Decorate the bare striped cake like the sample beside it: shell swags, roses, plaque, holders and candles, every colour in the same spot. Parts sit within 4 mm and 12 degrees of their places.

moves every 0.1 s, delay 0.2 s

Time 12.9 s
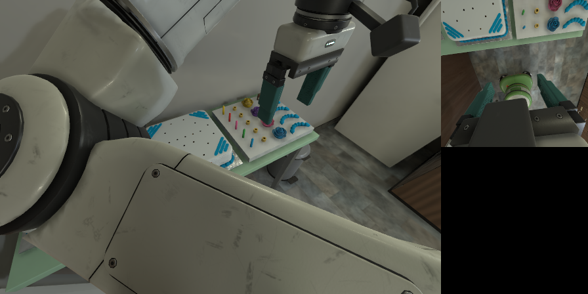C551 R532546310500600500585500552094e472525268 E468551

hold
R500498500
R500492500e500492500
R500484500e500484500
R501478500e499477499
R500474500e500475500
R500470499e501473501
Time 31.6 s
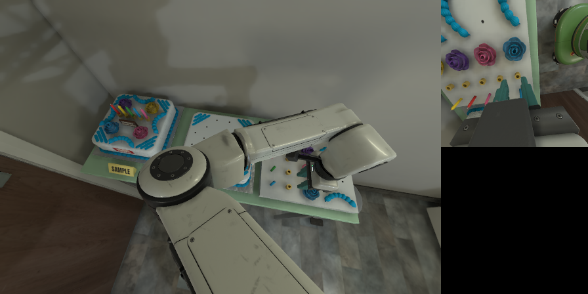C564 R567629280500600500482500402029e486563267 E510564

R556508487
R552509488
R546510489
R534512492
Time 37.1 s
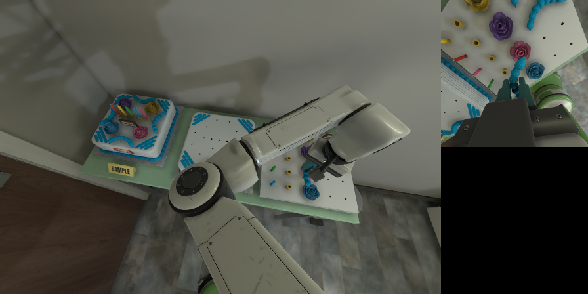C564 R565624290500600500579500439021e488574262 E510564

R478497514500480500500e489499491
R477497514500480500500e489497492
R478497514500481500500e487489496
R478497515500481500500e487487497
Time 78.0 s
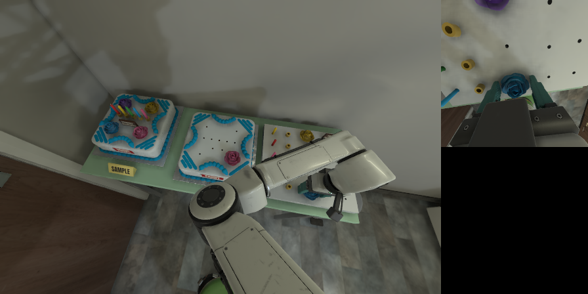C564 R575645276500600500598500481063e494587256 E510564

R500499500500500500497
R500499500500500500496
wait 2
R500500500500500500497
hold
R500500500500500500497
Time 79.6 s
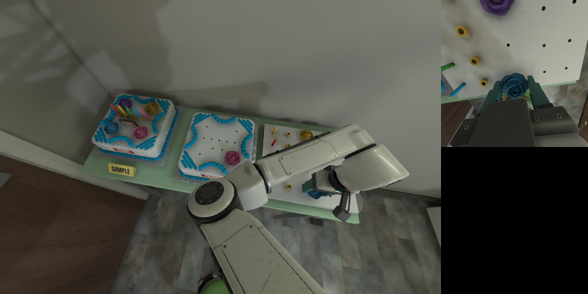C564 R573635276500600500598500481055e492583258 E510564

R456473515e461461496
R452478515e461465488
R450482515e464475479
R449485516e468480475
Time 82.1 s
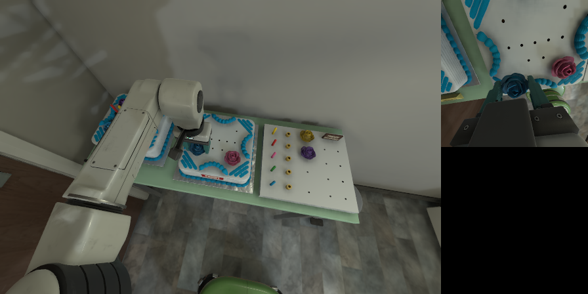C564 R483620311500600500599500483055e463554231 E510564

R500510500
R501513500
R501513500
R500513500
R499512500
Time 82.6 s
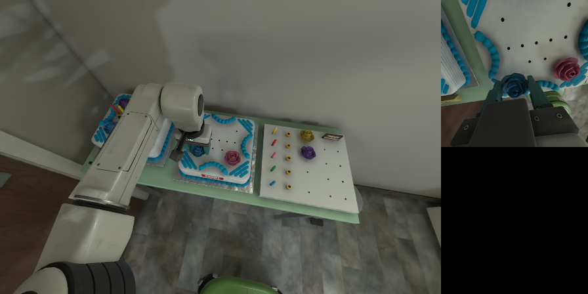C564 R483624311500600500599500483055e464557231 E510564

R500511500
R501509500
R501505500
hold
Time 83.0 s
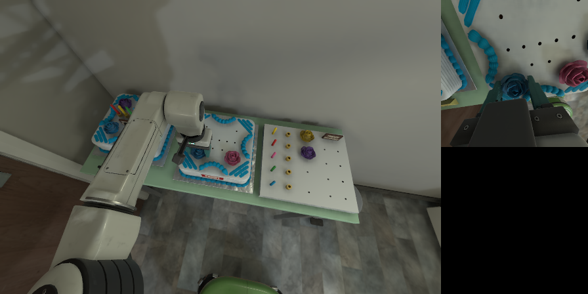C564 R483629311500600500599500483055e465559232 E510564

R500500500
hold
hold
R500500500500500500508
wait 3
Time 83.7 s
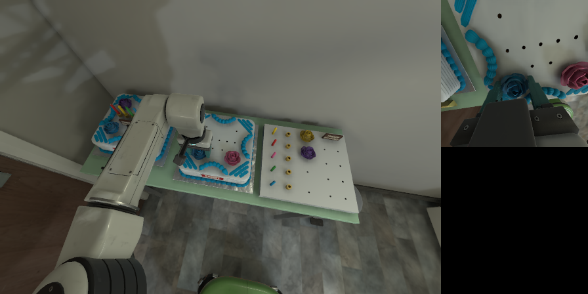C564 R483630311500600500599500483057e465559232 E510564

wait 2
R500498500
R500496500
R500490500
R500482500e495488500
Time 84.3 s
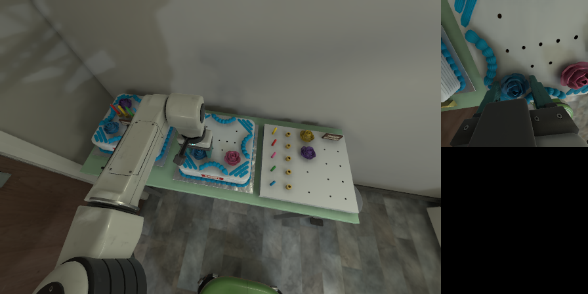C564 R483629311500600500599500483063e465559232 E510564

R502478500
R505479500
R514484503
R527489506
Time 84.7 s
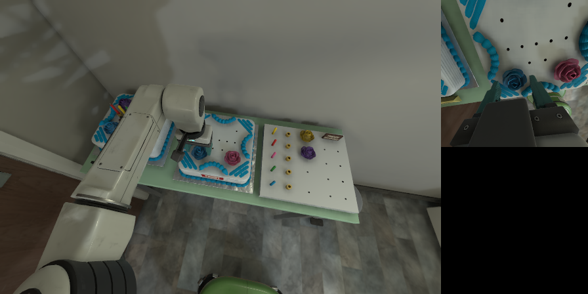C564 R484622311500600500599500483063e463555232 E510564

R539493509
R548496510e512502525
R553498511e514501528
R554500512
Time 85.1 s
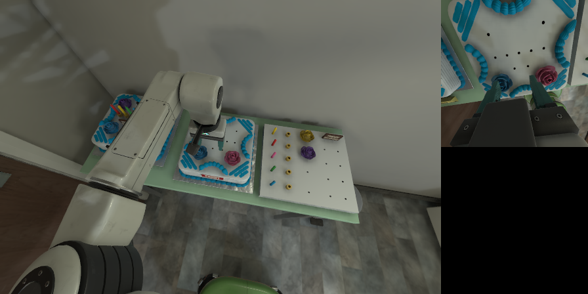C564 R498618315500600500599500483063e466555239 E510564

R554500512
R554501512
R554502511e525504532
R554503512e527503532
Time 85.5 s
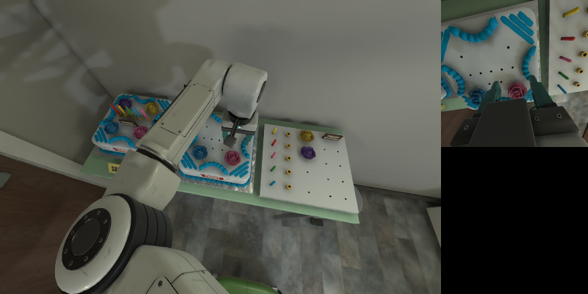C564 R515622317500600500598500481063e467560250 E510564

R554503512e529503531
R554504512e532504531
R554504512e534504529
R554505511e537503528
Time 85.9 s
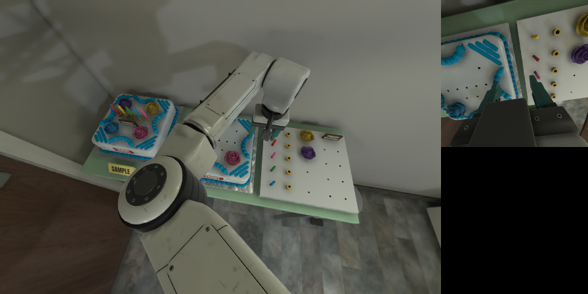C564 R538623322500600500598500481063e480561263 E510564

R553505511
R553506512
R553508512
R553509511
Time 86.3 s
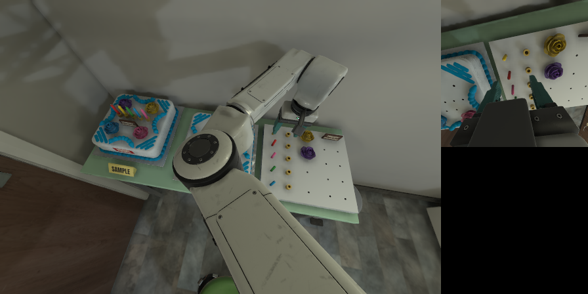C564 R560626327500600499598500481063e496563274 E510564

R550510510e543500518
R543511509e540499515
R532511507
R518513504
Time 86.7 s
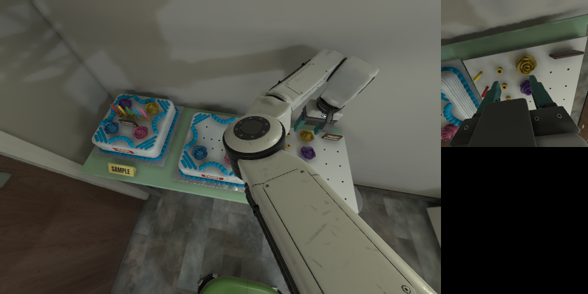C564 R581630331500600499598500481063e515563282 E510564

R508511502
R502506501
hold
hold
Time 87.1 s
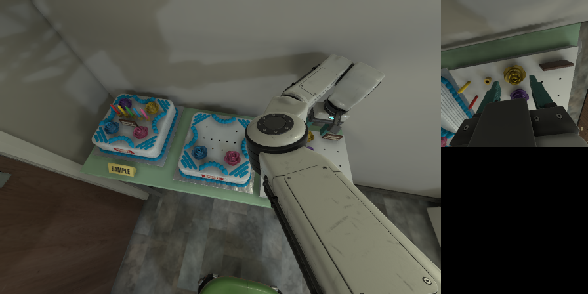C564 R586634332500600500598500481063e520565282 E510564

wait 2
R500503500
R500508500
R500517500
R500522500
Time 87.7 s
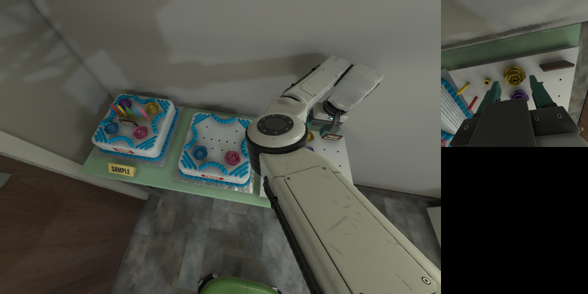C564 R586636332500600500598500481063e521566282 E510564

R500521499
R500516500
R500510500
hold
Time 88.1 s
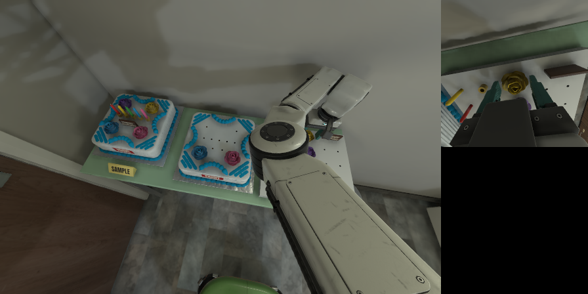C564 R586644332500600500598500481063e523570281 E510564

R500500500
hold
hold
R500499500500500500497
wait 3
R500500499500500500497
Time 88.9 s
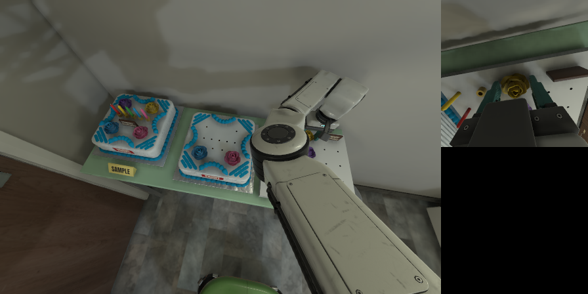C564 R586645332500600500598500481060e523570280 E510564

hold
R500500500500500500497
hold
hold
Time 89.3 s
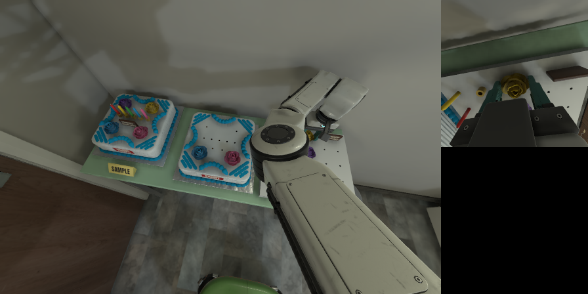C564 R585645332500600500598500481055e523570280 E510564

hold
R500497500
R500492499
R500485499e495491504
R499478500
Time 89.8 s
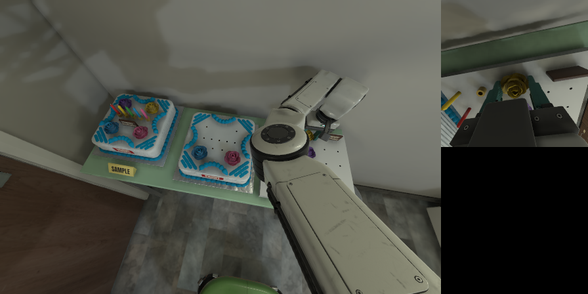C564 R586644332500600500598500481055e523570281 E510564

R492472500
R480467500
R467467500
R457471500
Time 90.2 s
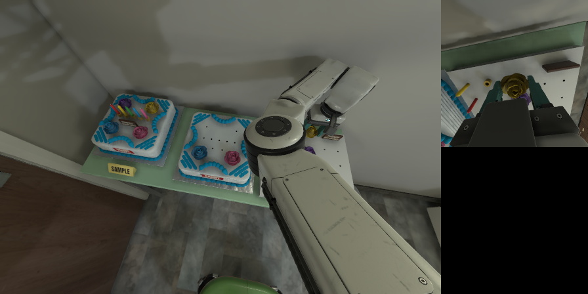C564 R587630336500600500599500483055e523561285 E510564

R450476500e459488489
R447481500e459489486
R445485500e461491484
R445489500e464494482
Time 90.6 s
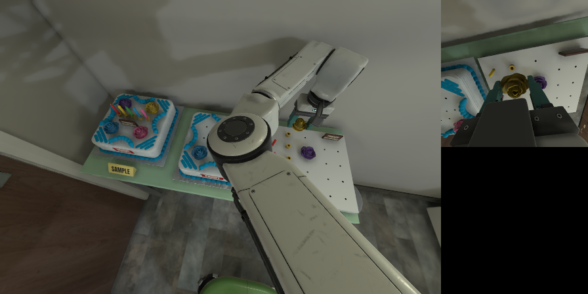C564 R567619336500600500599500483055e506557280 E510564

R444491500e466494481
R444493500e468494480
R444495500
R444498500
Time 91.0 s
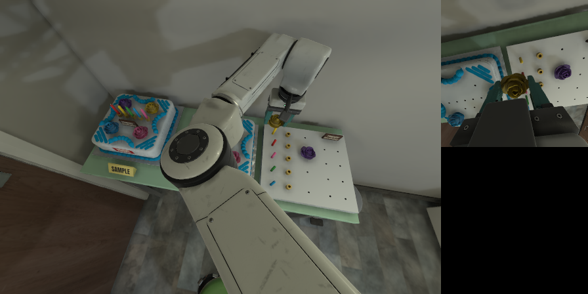C564 R539619333500600500598500481055e485558270 E510564

R448501500
R455505500
R468509500e489500489
R481512500
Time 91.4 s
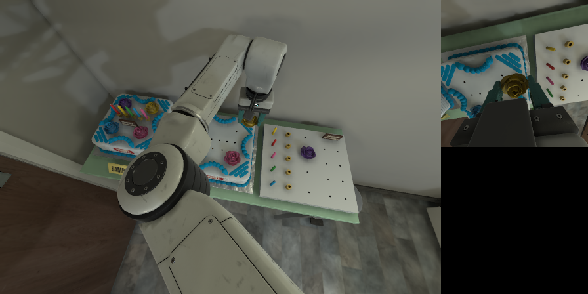C564 R518619333500600500598500481055e476558261 E510564

R491510500
R497505500
hold
hold
